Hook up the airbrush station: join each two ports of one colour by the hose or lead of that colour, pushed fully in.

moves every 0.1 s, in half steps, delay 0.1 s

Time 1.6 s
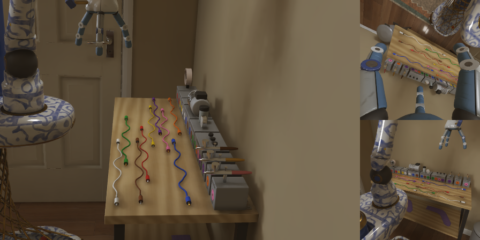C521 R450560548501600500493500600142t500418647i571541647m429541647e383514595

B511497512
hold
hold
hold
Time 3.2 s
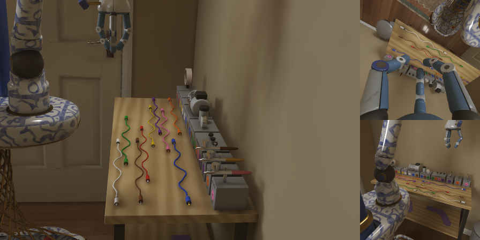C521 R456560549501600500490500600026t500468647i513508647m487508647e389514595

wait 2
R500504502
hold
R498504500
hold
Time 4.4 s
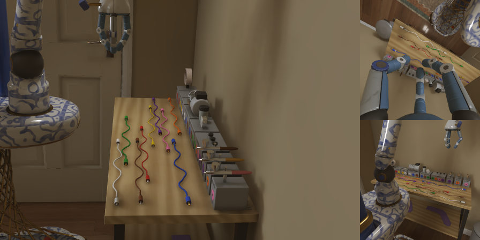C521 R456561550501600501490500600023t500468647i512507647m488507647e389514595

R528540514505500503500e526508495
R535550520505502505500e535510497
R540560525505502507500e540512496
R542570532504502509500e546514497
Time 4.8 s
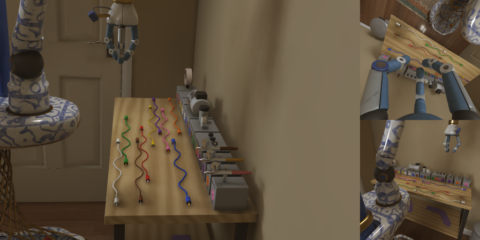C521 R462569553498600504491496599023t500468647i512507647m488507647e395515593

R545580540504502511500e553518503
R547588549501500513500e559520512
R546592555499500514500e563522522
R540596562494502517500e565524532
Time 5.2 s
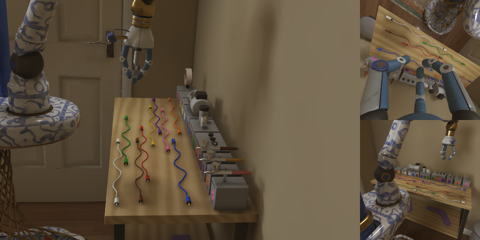C521 R472586561489599507492492599023t500468647i512507647m488507647e406519594

R535598567490502516500e564528544
R530598572486500516500e563530558
R525596575483498515500e560532572
R519588574479498512500e552532583
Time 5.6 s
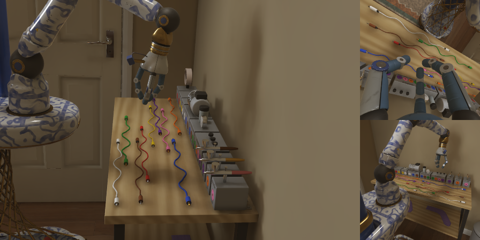C521 R479607575476597501494498600023t500468647i512507647m488507647e421526603

R511582572473498511500e543534595
R508572569470496508500e531534605
R507562565469494504500e517534610
R506548560466494497500e504534613
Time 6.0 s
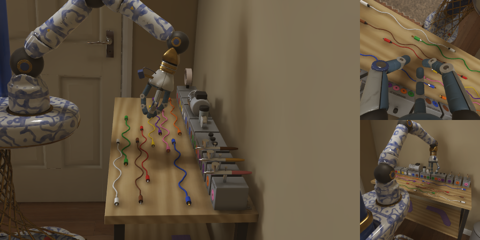C521 R482625590468593482492516598023t500468647i512507647m488507647e431534623

R504534556465492493500e488532614
R506522557466490489500e476532612
R509510553468490487500e467534606
R510500549469490483500e458532600
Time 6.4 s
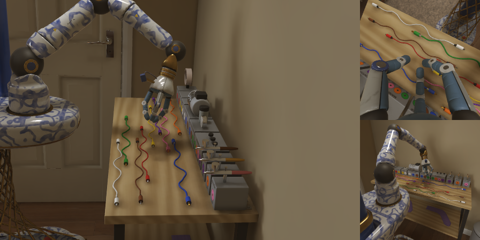C521 R484632602473587458488541591023t500468647i512507647m488507647e430542647

R510492549472488480500e450528590
R510484547476488480500e446526579
R511480545479490481500e449524567
R511480543482490480500e451520555
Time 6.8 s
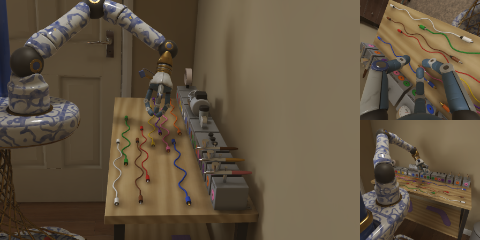C521 R487630613489578439488560579023t500468647i512507647m488507647e421549667

R508482539485490483500e454516545
R505482532489492485500e460512534
R505484524492494488500e468508526
R503492515495496493500e478506516
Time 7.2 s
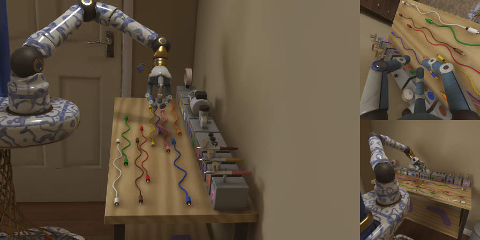C521 R489625621503571430492570571023t500468647i512507647m488507647e411554678

R500498508497498495500
hold
hold
hold
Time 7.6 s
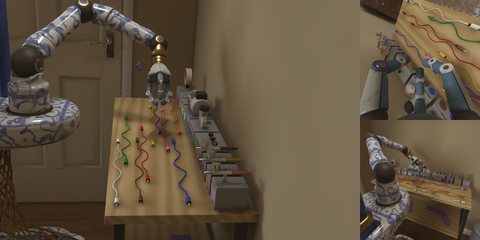C521 R490623623508569428493572569023t500468647i512507647m488507647e408555680

R510528500498504502500
R522554503496508501500
R532580503496512501500
R534592503496514499500
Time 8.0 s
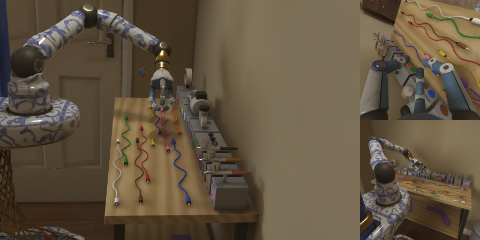C521 R493631623504568427496573568023t500468647i512507647m488507647e412560681

R538596504494514499500e557586492
R538594506494514499500e554588485
R530578502496510499500e547572481
R520556500500506500500
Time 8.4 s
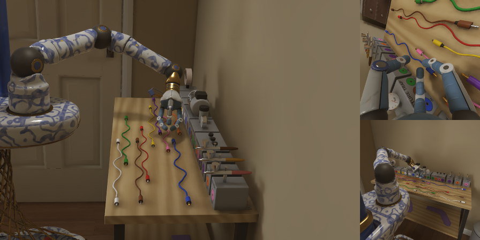C521 R500651624496564423503577564023t500468647i512507647m488507647e426580679

R510530500
hold
R498502500
hold
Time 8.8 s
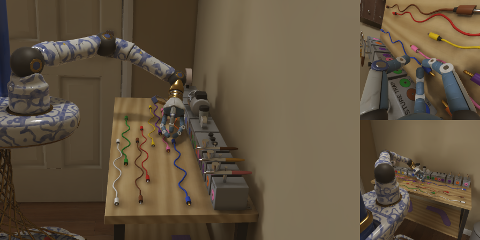C521 R502656624494564424504576564023t500468647i512507647m488507647e430586676

R500504498500500500500
R500510482
R498518463500502500500
R496522452500504500500
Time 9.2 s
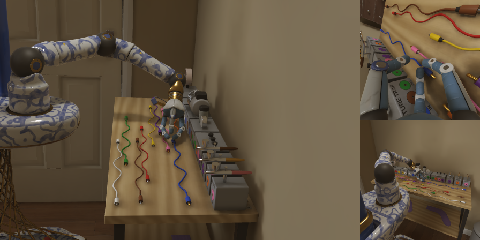C521 R502657622494564424504576564023t500468647i512507647m488507647e430586676

R495524448
R495528454500502498500
R497532467
R498532479500502500500i501502501
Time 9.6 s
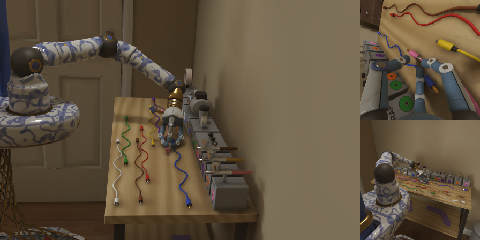C521 R501662612493565424506576564020t500468647i510503645m490505646e433587674

R499532487m497506502
R498528489m494513504
Rm490522507
R498522489500500502500m489528508
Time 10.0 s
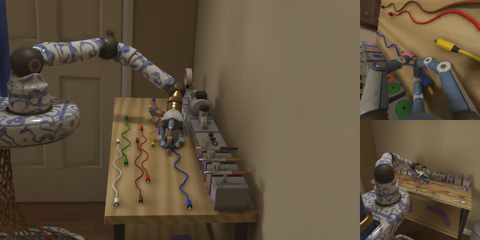C521 R501664611493564424507576564017t500468647i508496642m491498643e434589673

Rm487529508
Rm487529507
Rm487529507
R498522489m487529507
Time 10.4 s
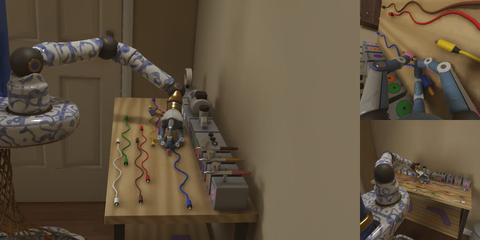C521 R501664611494564424507577564017t500468647i508497642m491500643e433589673

R499506487502498502500m487529507e495498505
R497492485502494502500e492486509
R494490482500494502500m489528506
R492496480499494504500m491520505
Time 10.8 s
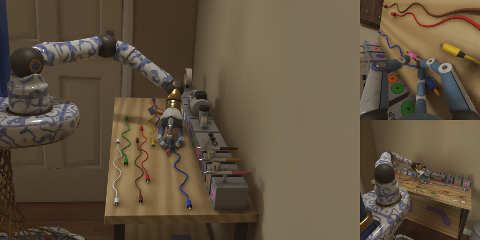C521 R500661609496565424505576565023t500468647i509505646m490512645e432587674

R493510484499494504500m493509505
R496522489m495497504
R495522493498498502500m498492502
Rm500492501
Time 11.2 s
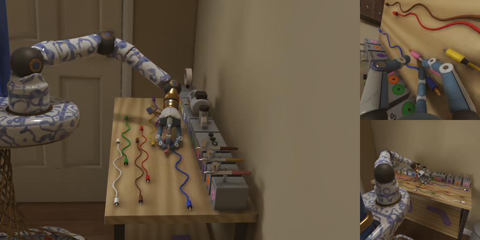C521 R500661608498565424502576565024t500468647i511506646m488510647e431585675

Rm500493500
R501508496m500497500
Rm500502500
Rm500505500
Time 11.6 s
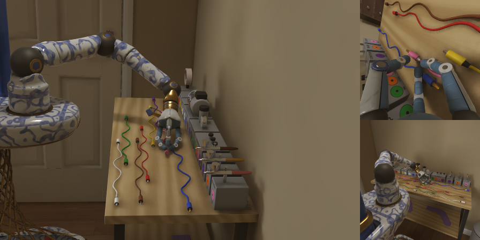C521 R499662607499564423502577564020t500468647i510504645m489501646e430586676

hold
hold
hold
Rm500504501
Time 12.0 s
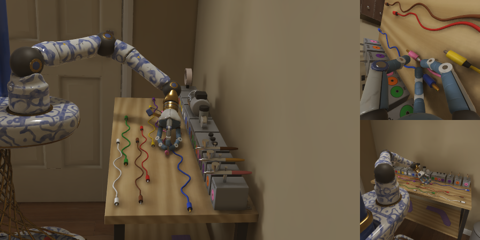C521 R499662607498564423502577564020t500468647i510504645m488503645e431586675

hold
Ri494499499m508499499
hold
Ri495499499
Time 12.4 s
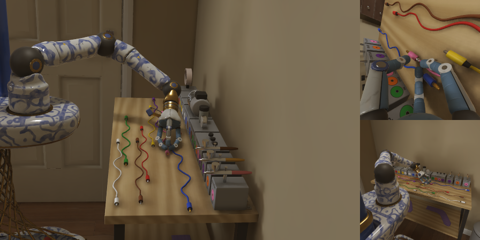C521 R499662607498564423502577564016t500468647i507502645m492502645e431586675

Rm503501499
hold
hold
hold
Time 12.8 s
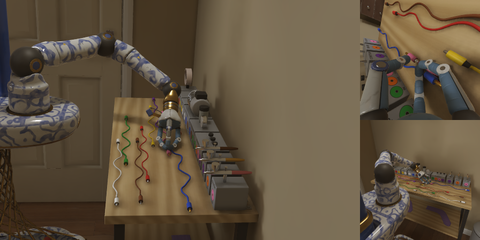C521 R499662607498564423502577564013t500468647i505501644m494500644e431586675

hold
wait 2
Ri506505502m494506502
hold
Ri505505502
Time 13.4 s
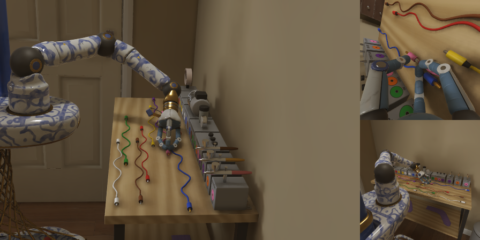C521 R499662607498564423502577564016t500468647i507502645m492502645e431586675

hold
hold
hold
hold
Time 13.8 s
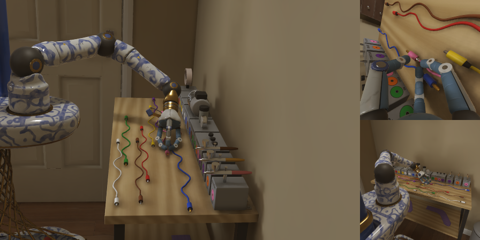C521 R499662607498564423502577564019t500468647i509504645m490503645e431586675

hold
hold
R501480513
R502458529500502500500
R505452554500506500500
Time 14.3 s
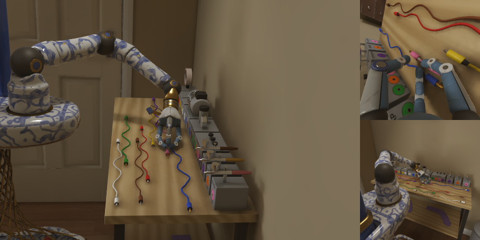C521 R500659609498564423502577564022t500468647i511506646m489505646e430585676

R507462571500510500500
R508480569500510500500
R507496553500508500500
R504502529
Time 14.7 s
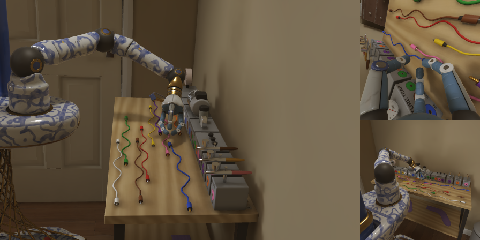C521 R501652623494564424506577564023t500468647i511507647m488506646e429582676

hold
hold
hold
R499506475500496502500e493498505
R496510452500490502500
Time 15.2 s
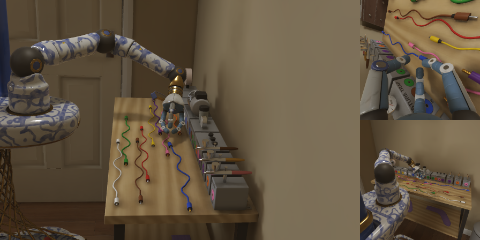C521 R501652625493564424506577564023t500468647i511507647m488506646e429583676

R492512441500488500500
R493512439500488500500
R493512439500488500500
R493512439500488500500
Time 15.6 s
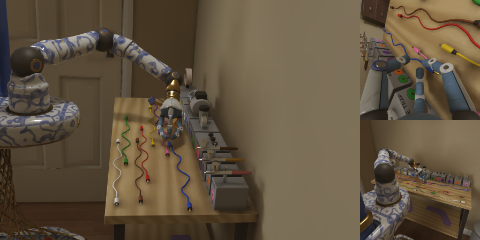C521 R500654611499564423500577564023t500468647i511507647m488506646e428581677

R492516443500486500500
R494520452500488500500
R496524471500492500500
R496526489500496500500e497512505
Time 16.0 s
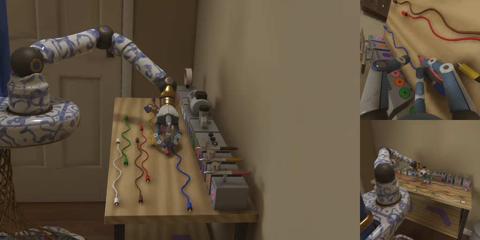C521 R499657601505564424495577564023t500468647i511507647m488506646e429579676

R490518498500502500500e494510507
R482506500500510500500e495498503
R474502498500516500500m501502501
R474502498500518500500m501504501
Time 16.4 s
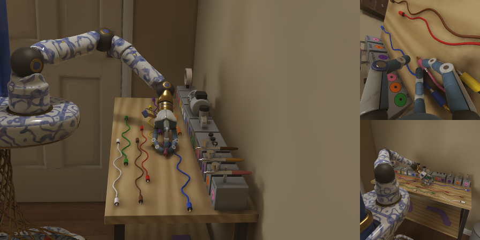C521 R497660599504564424496577564023t500468647i511507647m488505646e429582676

R474502497500518500500m502505501
R476504497500516500500
R487502505m502504500
R495500515500504500500
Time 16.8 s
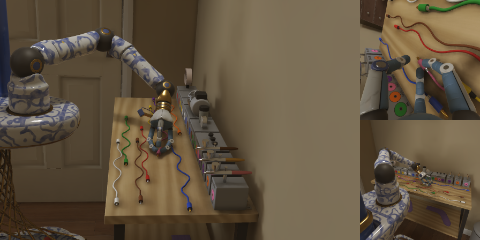C521 R491660599495564424504577564023t500468647i512507647m488507647e429582676

R502504521m502503499
R502508521m502501499
R503512517m501499498
R502514511i498503499m500497498
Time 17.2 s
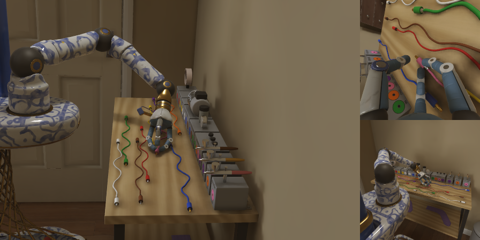C521 R490660603494564424505577564024t500468647i513506647m489509647e428582677

R501512504i499501500m499497500
R500508502m498499501
Ri501501501m498501503
Ri502503502m497502504
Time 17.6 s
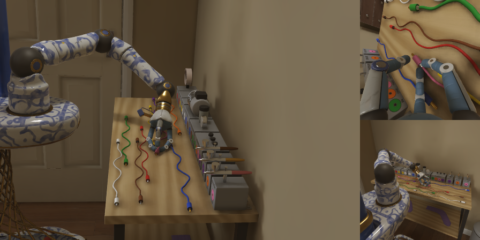C521 R490662604494564424505577564022t500468647i511505646m489506646e428583678

Ri503504502m497504504
Ri503506502m496506503
Ri504507503m496508502
Ri504508503m495510501
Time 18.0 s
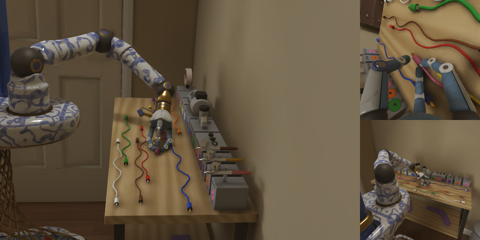C521 R490662604494564424505577564022t500468647i511505646m489505648e428583678

Ri494501499m506503497
Ri487497497m513499495
Rm519495493
Ri491499498m516497494
